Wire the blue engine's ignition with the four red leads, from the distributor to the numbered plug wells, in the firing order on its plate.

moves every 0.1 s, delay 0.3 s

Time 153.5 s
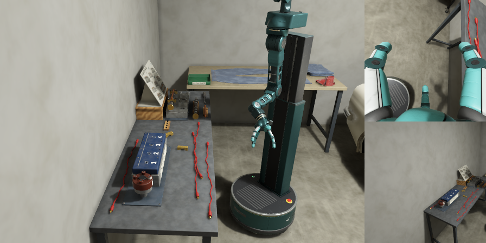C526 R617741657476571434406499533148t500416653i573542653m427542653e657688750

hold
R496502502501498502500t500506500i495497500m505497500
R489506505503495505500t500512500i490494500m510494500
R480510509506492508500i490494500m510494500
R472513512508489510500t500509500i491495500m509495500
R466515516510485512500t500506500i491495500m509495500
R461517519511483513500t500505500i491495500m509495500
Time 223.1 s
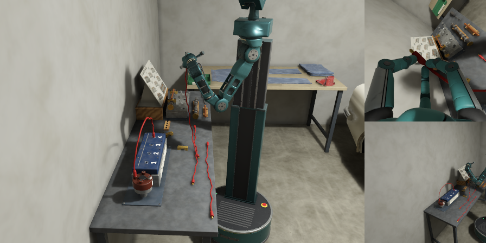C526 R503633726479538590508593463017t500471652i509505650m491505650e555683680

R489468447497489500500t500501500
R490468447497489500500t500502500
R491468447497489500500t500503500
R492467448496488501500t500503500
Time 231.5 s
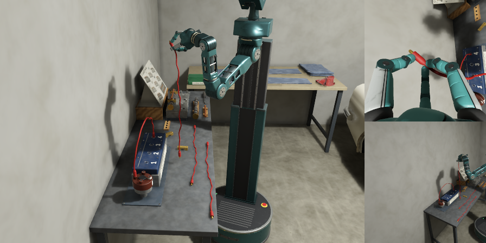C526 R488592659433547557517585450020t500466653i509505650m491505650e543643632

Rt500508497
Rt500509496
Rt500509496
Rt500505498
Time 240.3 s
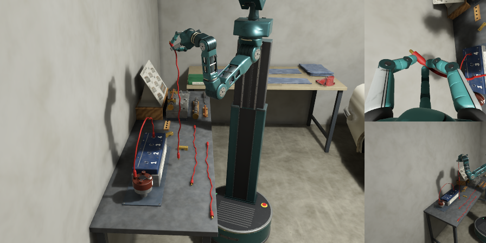C526 R488592659433547557517585450016t500472652i509505650m491505650e543643632

Rt500495500
Rt500491500
Rt500490501
Rt500492501
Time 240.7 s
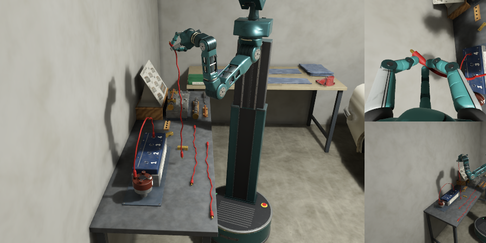C526 R488592659433547557517585450014t500475651i509505650m491505650e543643632

Rt500500501
Rt500504501
Rt500506500
hold
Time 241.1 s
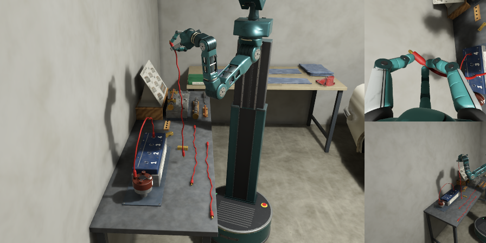C526 R488592659433547557517585450021t500464652i509505650m491505650e543643632

Rt500504499
Rt500505499
Rt500506499
Rt500506499
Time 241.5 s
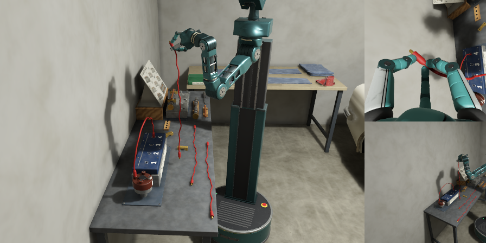C526 R488592659433547557517585450017t500470653i509505650m491505650e543643632

Rt500503499
Rt500500499
Rt500496500
Rt500493501
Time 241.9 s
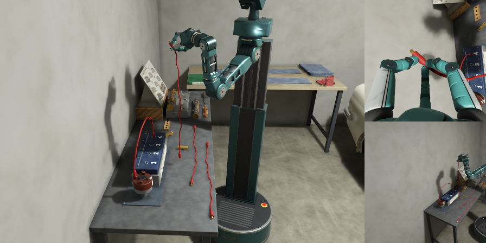C526 R488592659433547557517585450014t500475652i509505650m491505650e543643632

Rt500491502
Rt500492502
Rt500496501
Rt500502500
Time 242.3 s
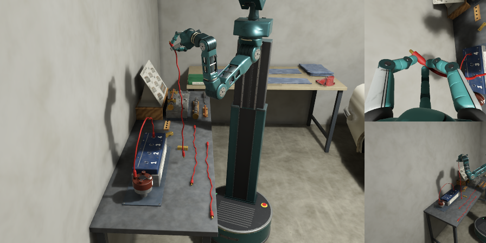C526 R488592659433547557517585450017t500470652i509505650m491505650e543643632

Rt500505499
hold
Rt500504499
Rt500505499
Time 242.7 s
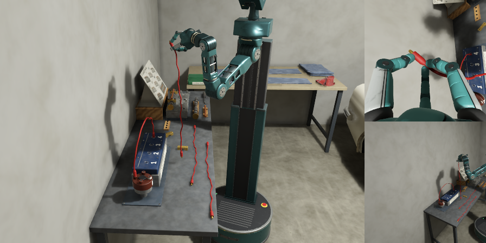C526 R488592659433547557517585450020t500466653i509505650m491505650e543643632

Rt500506499
Rt500506499
hold
Rt500501500
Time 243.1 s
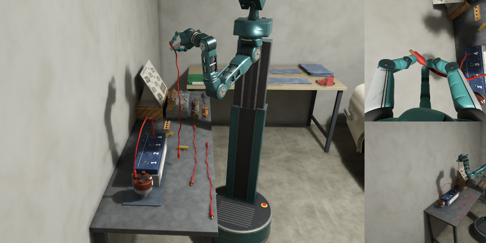C526 R488592659433547557517585450016t500471652i509505650m491505650e543643632

Rt500498501
Rt500494501
Rt500492501
Rt500491501
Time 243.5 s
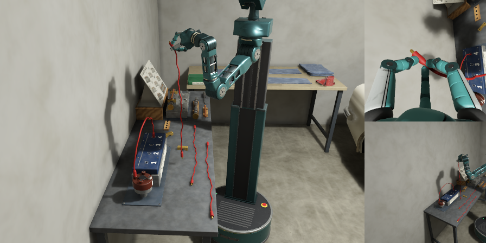C526 R488592659433547557517585450014t500475652i509505650m491505650e543643632

hold
Rt500499500
Rt500504500
Rt500505499
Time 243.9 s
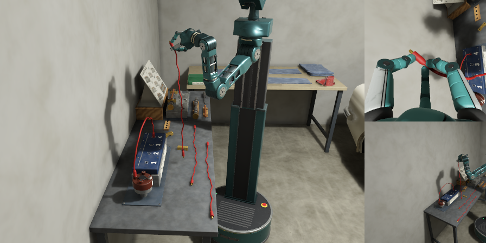C526 R488592659433547557517585450020t500466653i509505650m491505650e543643632

hold
Rt500504499
Rt500506499
Rt500507499
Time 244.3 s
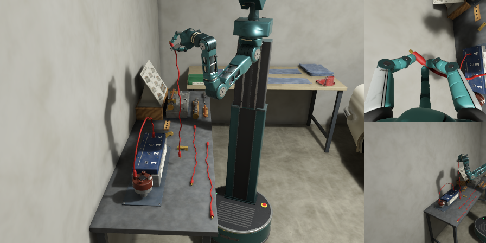C526 R488592659433547557517585450018t500469653i509505650m491505650e543643632

Rt500506499
Rt500503500
Rt500499501
Rt500495501
